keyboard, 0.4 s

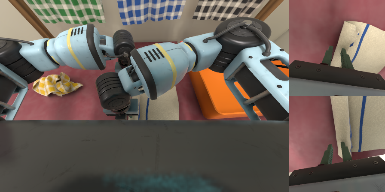R -77 414 115, 0 100 -1, 100 0 1, 25. L -64 416 292, 1 100 0, 100 -1 0, 25. Base. Head 0 63. Camera 1276, 0 89 45, 100 0 0

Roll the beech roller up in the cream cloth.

R> a5 f12 L> a4 f11
